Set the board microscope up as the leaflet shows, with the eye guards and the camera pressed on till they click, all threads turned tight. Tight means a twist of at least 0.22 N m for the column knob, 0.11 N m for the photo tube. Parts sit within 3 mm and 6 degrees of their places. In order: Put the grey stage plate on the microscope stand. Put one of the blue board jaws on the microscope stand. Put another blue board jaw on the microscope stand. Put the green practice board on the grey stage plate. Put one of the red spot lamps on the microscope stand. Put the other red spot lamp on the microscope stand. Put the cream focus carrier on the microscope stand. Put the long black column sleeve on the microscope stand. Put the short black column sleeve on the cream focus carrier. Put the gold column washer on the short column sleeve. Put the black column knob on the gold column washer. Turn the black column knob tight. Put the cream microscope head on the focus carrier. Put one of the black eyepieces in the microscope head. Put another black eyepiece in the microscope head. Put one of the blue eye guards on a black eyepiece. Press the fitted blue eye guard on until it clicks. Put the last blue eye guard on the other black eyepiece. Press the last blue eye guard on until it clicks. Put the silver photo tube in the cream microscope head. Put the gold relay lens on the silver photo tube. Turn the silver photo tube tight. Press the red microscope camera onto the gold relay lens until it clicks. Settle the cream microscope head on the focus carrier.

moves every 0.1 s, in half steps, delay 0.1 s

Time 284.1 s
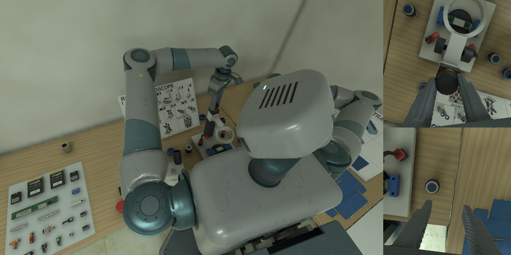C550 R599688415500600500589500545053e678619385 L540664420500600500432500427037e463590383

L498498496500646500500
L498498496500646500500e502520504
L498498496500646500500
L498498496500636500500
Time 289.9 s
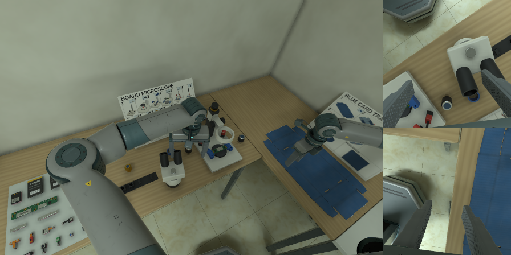C550 R630688358500600500590500544053e709619328 L507674354500600500400500495118e441602300

hold
hold
hold
hold
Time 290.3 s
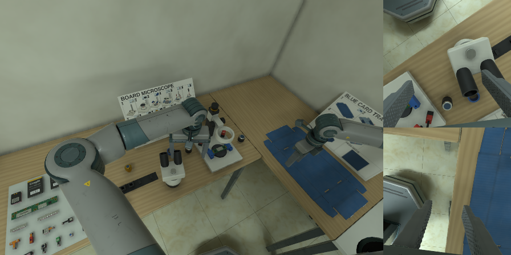C550 R631688357500600500590500544053e710619327 L507673352500600500400500495118e441602300

hold
hold
hold
L492488494500496500500
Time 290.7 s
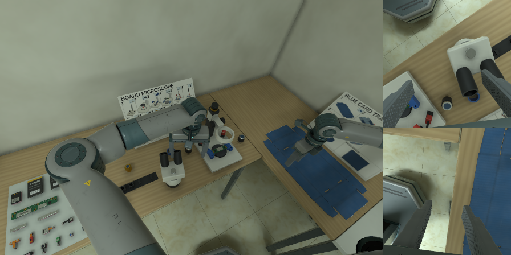C550 R631688358500600500590500544053e710619327 L507674353500600500400500495118e441602300

L480482493500492500500
L454484487500484500500
L433496480500478500500
L425512476500476500500
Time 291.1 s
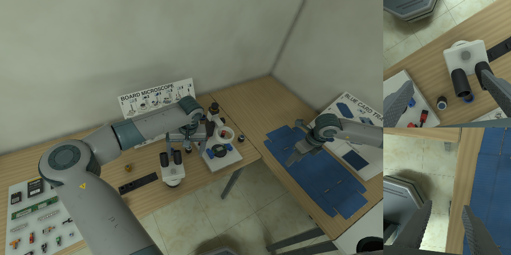C550 R631688358500600500590500544053e710619327 L501672351500600500401500488118e437601296

L431526478502476500500
L452534485500484500500
L474534491500490500500
L490524496
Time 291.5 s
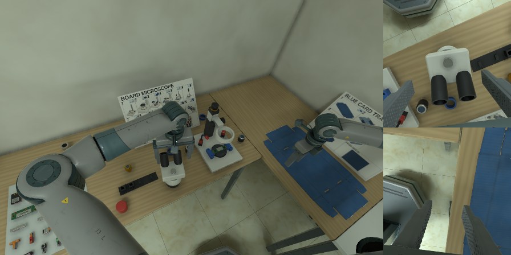C550 R631688358500600500590500544053e710619327 L492676349500600500403500477118e431604290

hold
hold
hold
L500518496e502506504
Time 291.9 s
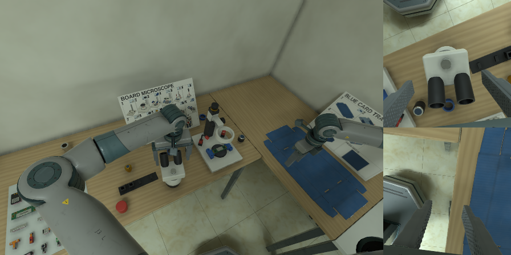C550 R631688358500600500590500544053e710619327 L492678349500600500403500476118e431606289

L500542496e502518504
L500572498e502538506
L500592498e504548508
L500598498
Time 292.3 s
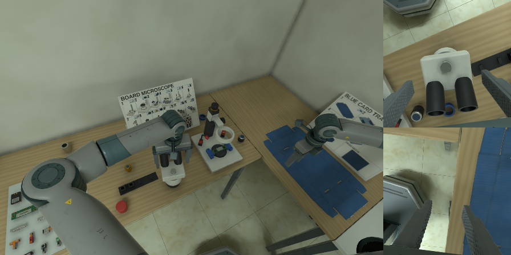C550 R631688358500600500590500544053e710619327 L492686349500600500403500476118e431608290

L498594498
L498572498
L500550498
L500528496
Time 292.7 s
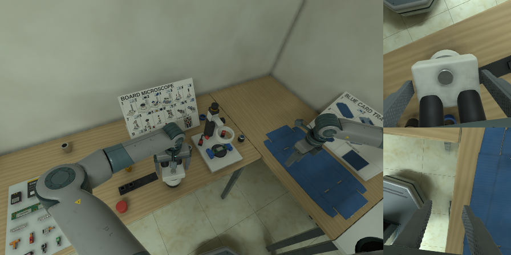C550 R631688358500600500590500544053e710619327 L492702349500600500403500476118e432616291

hold
hold
hold
L500498498500500500460
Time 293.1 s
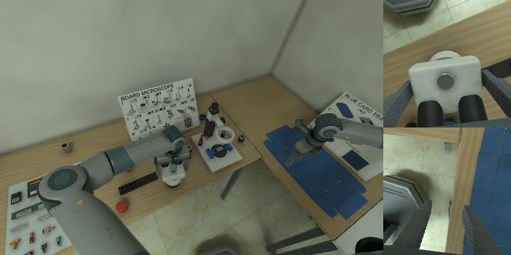C550 R631688358500600500590500544053e710619327 L492704349500600500403500476118e432619291

L500498498500500500460
L500498498500500498460
L500498498500500500490
L500498498500500500490
L500498498500500500490
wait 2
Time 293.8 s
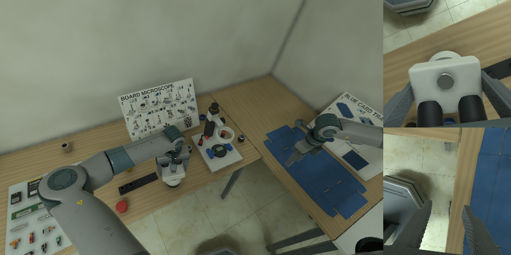C550 R631688358500600500590500544053e710619327 L492704349500600500403500476104e432619291

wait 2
L500482498
L500462498500496500500
L504434502500484500500
L510412506502468500500
L516404508502454500500
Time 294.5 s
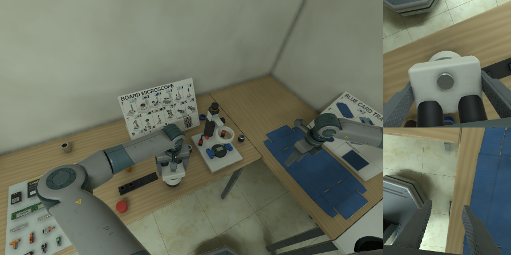C550 R630688358501600500590500544053e710619327 L492701349500600499404500473104e432617291

L522416511502444500500e512462516
L526430515502438500500e519464521
L531444519500436500500e525468527
L533448521500434500500e529474531
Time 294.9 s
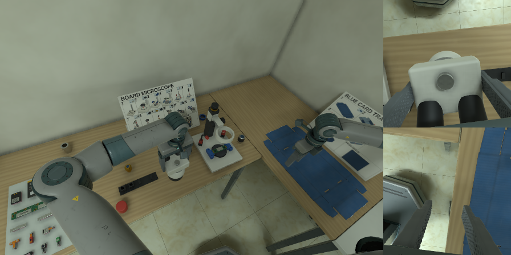C550 R631688358500600500590500544053e710619327 L496686351500600500419500442104e434609294

L535448521500434500500e531474531
L537448523502436500500e531476531
L537450521502436500500e533474531
L537450521502436500500e533478531
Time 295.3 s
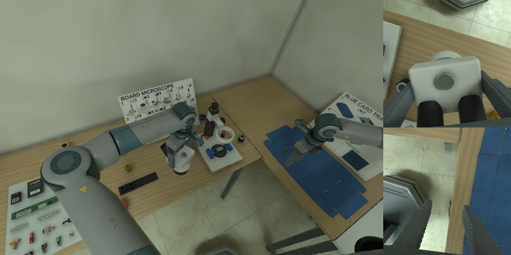C550 R631688358500600500590500544053e710619327 L501680355500600500443500418104e438606298

L537452521502436500500e535476531
L537452523500436500500e537474531
L537452523500436500500e539472531
L539454523500434500500e541474531
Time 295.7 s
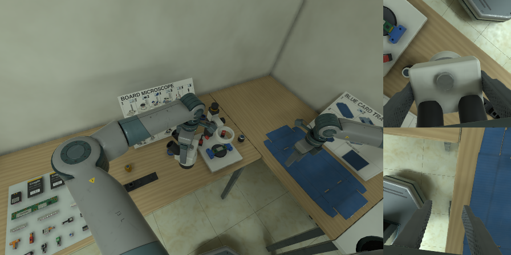C550 R631688358500600500590500544053e710619327 L507673359500600500478500402104e443602302

L541454523502434500500e541472529
L541454523502436500500e543472529
L539456525502436500500e543476529
L539456523500436500500e545476529
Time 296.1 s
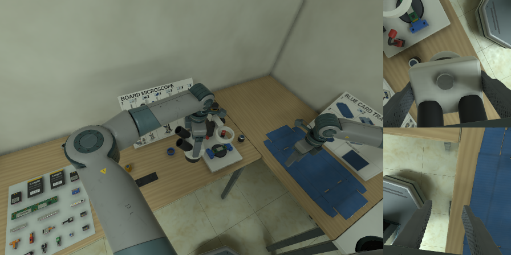C550 R631688358500600500590500544053e710619327 L514667364500600500517500401104e450597307

L539458525500434500500e547478529
L541460525500434500500e549474527
L541460525502436500500e551472526
L543460525502436500500e551472524
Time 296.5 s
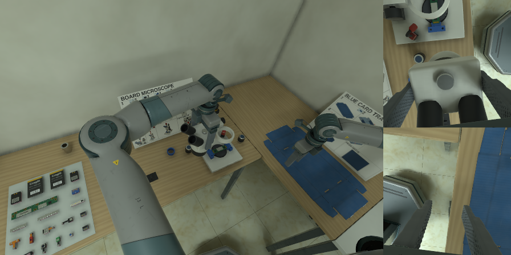C550 R631688358500600500590500544053e710619327 L521661369500600500553500415104e457594312

L543462525502436500500e551478524
L543464525500434500500e557478526
L545466527500436500500e557480524
L545466527500436500500e561478524
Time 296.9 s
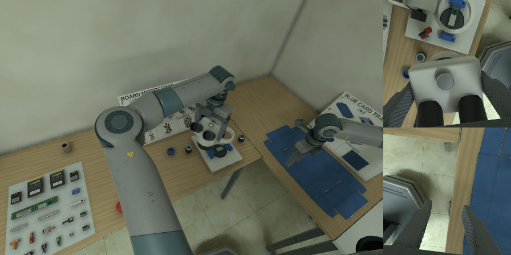C550 R631688358500600500590500544053e710619327 L529656374500600500584500446104e468588317

L545468527502436500500e559482522
L545470527502434500500e559484520
L545470527502434500500e561486520
L547472527500436498500e565486520
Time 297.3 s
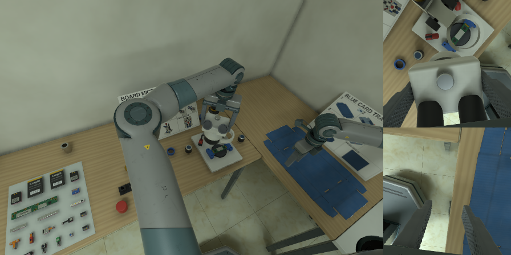C550 R631688358500600500590500544053e710619327 L537652379500600500598500482104e477585320

L547474529500436498500e569488520
L549476531500436500500e573490518
L551478530502436500500e575494520
L553482530502446500500e579498520
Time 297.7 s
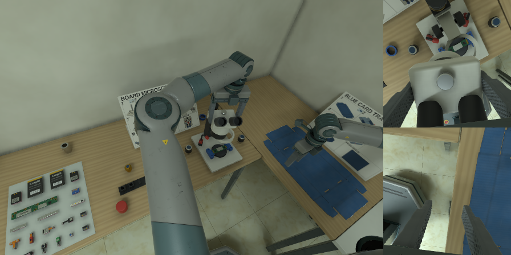C550 R631688358500600500590500544053e710619327 L545650384500600500599500516104e485584322

L549490529502458500500e575504518
L537506521502474500500e561512516
L522522511500486500500e540522513
L510530504e522526509
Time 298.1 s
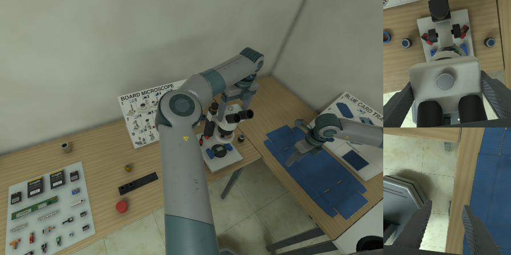C550 R631688358500600500590500544053e710619327 L554650390500600500590500543104e498585325

L502528498e510522506
L498516496e508516506
Le508508504
hold
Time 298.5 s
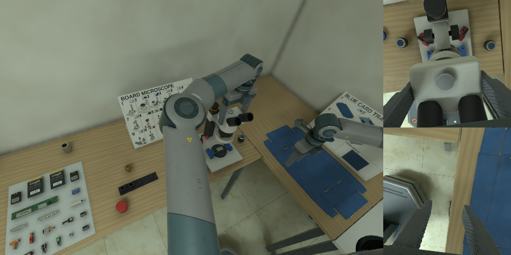C550 R631688358500600500590500544053e710619327 L555656391500600500590500544104e498587326

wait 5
L498490494
hold
hold
hold
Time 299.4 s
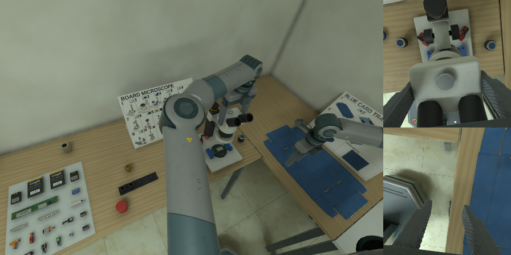C550 R631688358500600500590500544053e710619327 L555656391500600500590500544104e498588326

L500490494500498500500
L500492494502498498500
L500496494
L498500496
L498502496
